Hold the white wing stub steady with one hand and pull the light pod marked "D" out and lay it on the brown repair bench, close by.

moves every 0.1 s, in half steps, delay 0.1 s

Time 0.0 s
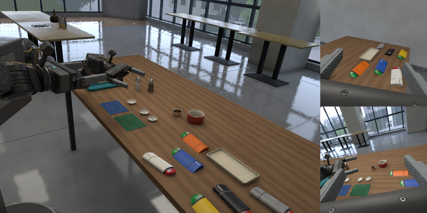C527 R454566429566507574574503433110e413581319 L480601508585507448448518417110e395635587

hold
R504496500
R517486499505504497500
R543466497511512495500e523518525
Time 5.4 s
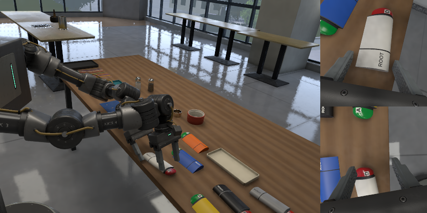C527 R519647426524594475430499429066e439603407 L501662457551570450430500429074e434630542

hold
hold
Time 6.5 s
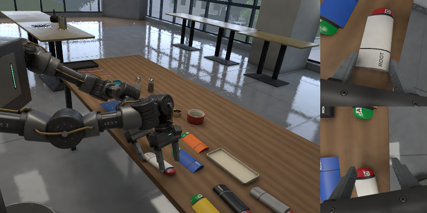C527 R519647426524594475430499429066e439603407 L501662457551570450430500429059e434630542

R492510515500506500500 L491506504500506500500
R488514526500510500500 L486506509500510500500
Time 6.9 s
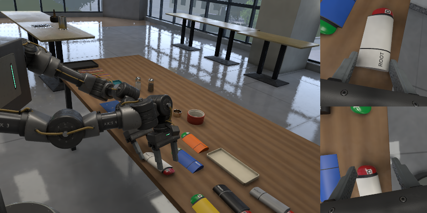C527 R517649430522594474426499433066e438604410 L499662458549570447426500432059e433630545

R480520541500514500500 L479506517504514503500
R485516529500510500500 L484506512503512501500
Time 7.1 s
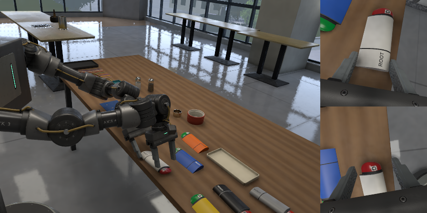C527 R515651434521594473424499435066e438604411 L498662459546570446424500435059e433630546

R491508518500506500500 L491506509
hold
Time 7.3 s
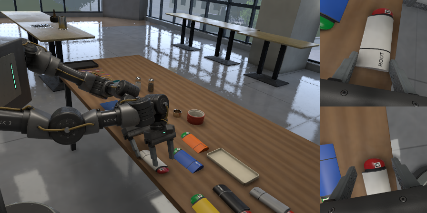C527 R514652437520594473421499438066e437605414 L496662460545570444422500438059e432630548

hold
hold
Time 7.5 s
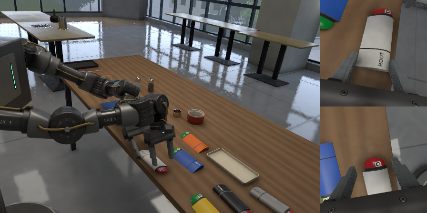C527 R513652437520594473421499439066e437605415 L496662460544570444422500438059e432630548

R502520499
R503540496
R500552496
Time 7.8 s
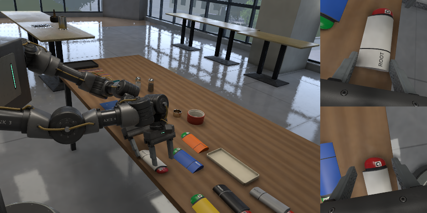C527 R513654437520594473421499438066e437605415 L496662460544570444422500438059e432630548

R501544497
R500532500
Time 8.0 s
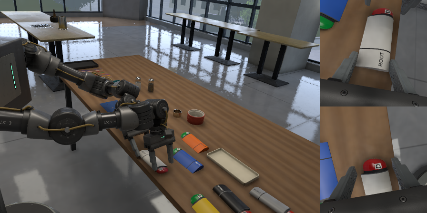C527 R514658436520594472421499438066e436606415 L496662460544570444422500438059e432630548

R503522501
R501512502
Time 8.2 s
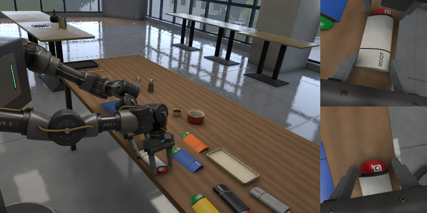C527 R514662436520594473421499438066e436607415 L496662460544570444422500438059e432630548

R501506502
hold
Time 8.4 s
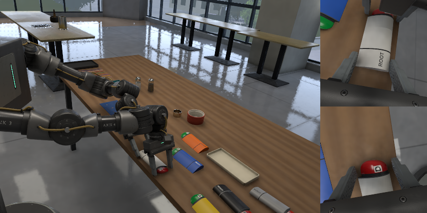C527 R514663436520594473421499439066e436607415 L496662460544570444422500438059e432630548

hold
R500504500500498500471
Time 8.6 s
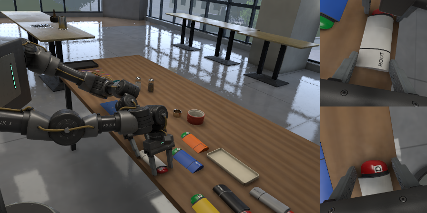C527 R514663436521594473421499439066e436607415 L496662460544570444422500438059e432630548

hold
hold
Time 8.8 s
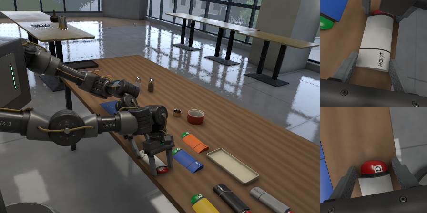C527 R514663436521594473422500438065e436608414 L496662460544570444422500438059e432630548

hold
hold
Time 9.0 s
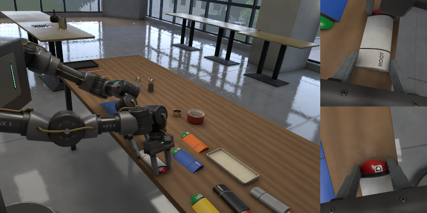C527 R514663437521594473422500438049e436608414 L496662460544570444422500438059e432630548

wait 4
R502502495
R505502491
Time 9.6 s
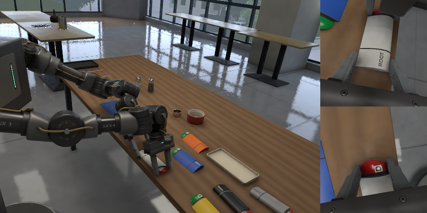C527 R514663437521594473422500438049e436608414 L496662460544570444422500438059e432630548

R509502487
R515502480
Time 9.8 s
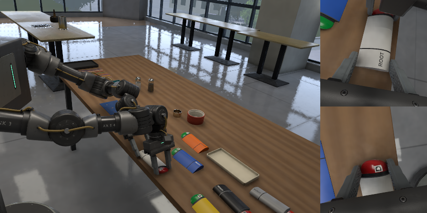C527 R514663437521594473422500438049e436607415 L496662460544570444422500438059e432630548

R517502474 L497506504
R518502473
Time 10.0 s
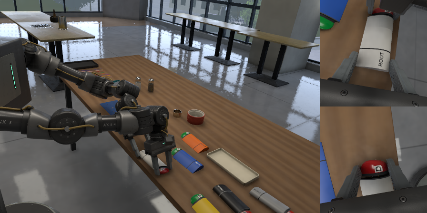C527 R515663435521594473422500438049e436606415 L496662460544570444422500438059e432630548

R517500474
R515498475
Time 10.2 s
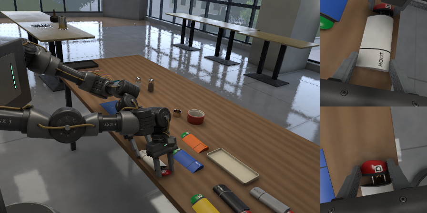C527 R517663433521594473422500438049e437604414 L496662460544570444421500438059e432630549

R515494475 L498506501
R514496478
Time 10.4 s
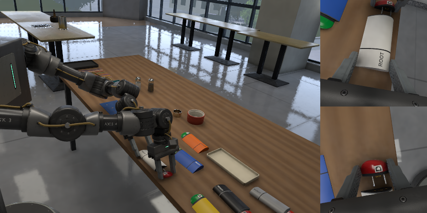C527 R518663430521594473422499438049e438602413 L496662460544570444421500438059e432630549

R512498483e503494501
R508504489e499500498
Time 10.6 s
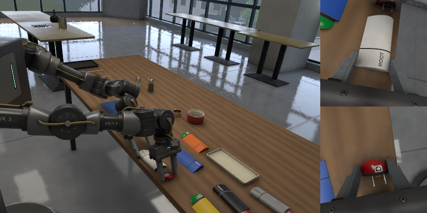C527 R520662428521594473422499438049e438600413 L496662460544570444421500438059e432630549

R504506494e500506500
Re500506500
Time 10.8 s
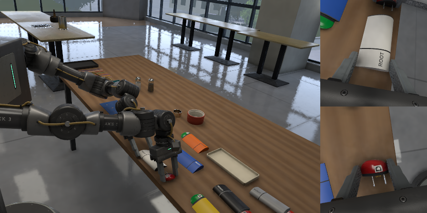C527 R520663427521594473422499438049e438601413 L496662460544570444421500438059e432630549

hold
hold
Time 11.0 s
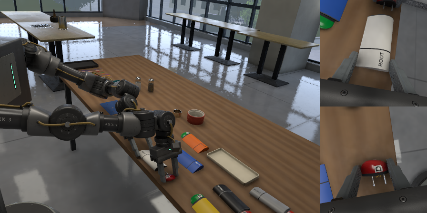C527 R520663427521594473422499438049e438601413 L496662460544570444421500438059e432630549

hold
L500500500500500500500
hold
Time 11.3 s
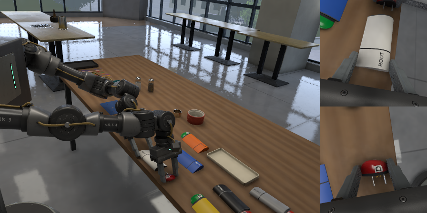C527 R520663427521594473422499438049e438601413 L496662460544570444421500438059e432630549

hold
hold
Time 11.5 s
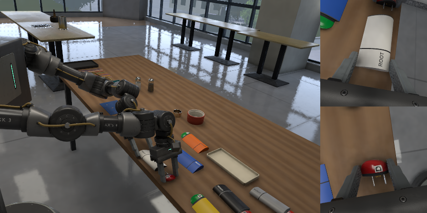C527 R520663427521594473422499438049e438602413 L496662461544570444421500438059e432630549

R500500500500502500514 L500500500500500500513
hold
hold
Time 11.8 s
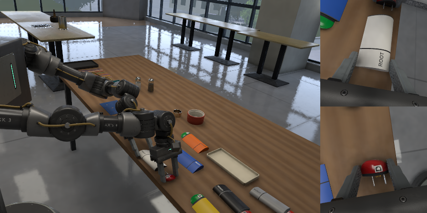C527 R520663427521594473421500438049e438602413 L496662461544570444421500438059e432630549

hold
hold
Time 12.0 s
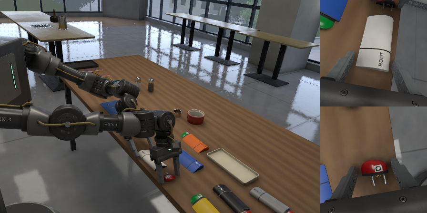C527 R520663427521594473421499439063e438601413 L496662461544570444421500438072e432630549

R500488500 L498488501
R500470500 L496470502501500502500
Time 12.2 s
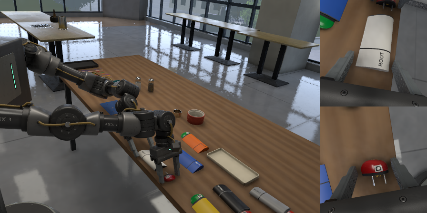C527 R520663427521594473421499438063e438601413 L496662461544570444421500438072e432630549

R500440500 L486440509
R500416500 L476418518
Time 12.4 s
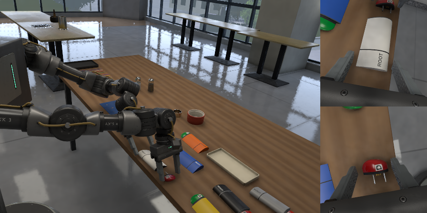C527 R520658427521594473421499438063e438601412 L495657461544571444422500438072e434627549

R499404498 L466406527e517436536
R497410499 L464412531e517420545
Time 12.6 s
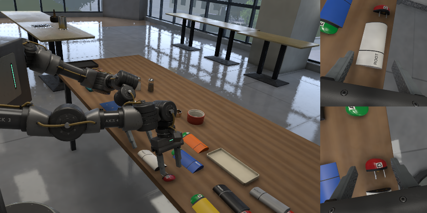C527 R520651427521594473421500438063e439600411 L493650463544571444422500438072e434624550

R499432498 L469434524e512424543
R500454500 L479454517e507436534
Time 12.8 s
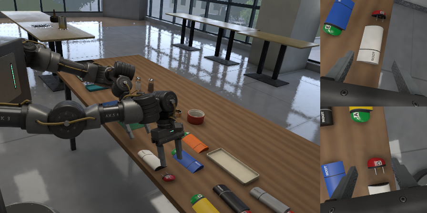C527 R520642427521594473421500439063e439597410 L490642466544570444422500438072e436617555

R500478500 L488478508e503462521
L495490504
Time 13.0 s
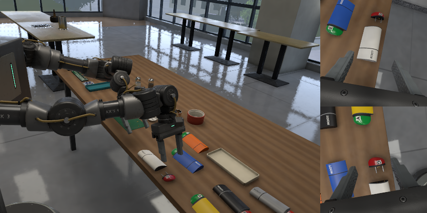C527 R520638427521594473421500438063e440595410 L488638467544571444422500438072e437611558

hold
R500500500
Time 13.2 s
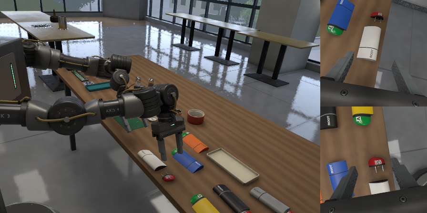C527 R520638427521594473421499438063e440594410 L487638467544571444422500438072e437609559

hold
hold
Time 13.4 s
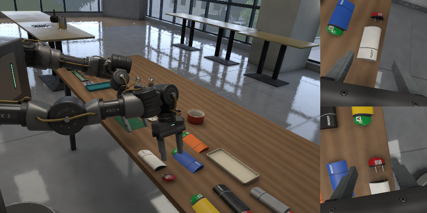C527 R520638427521594473421499438063e440594411 L488638467544571444422500438072e437609559

hold
hold
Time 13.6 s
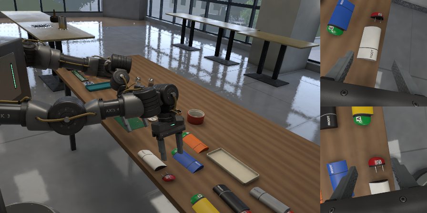C527 R520638427521594473421499438063e440594411 L488638467544571444421500438072e437609559

hold
hold
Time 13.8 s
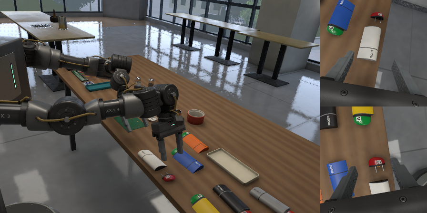C527 R520638427521594473421499438063e440594411 L488638467544571444421500438072e437609559

hold
hold
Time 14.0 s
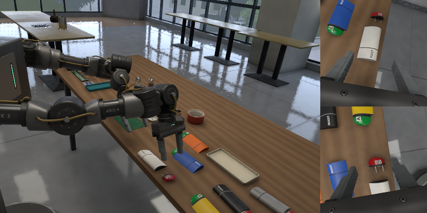C527 R520638427521594473421499439063e440594411 L488638467544571444421500438072e437609559

done
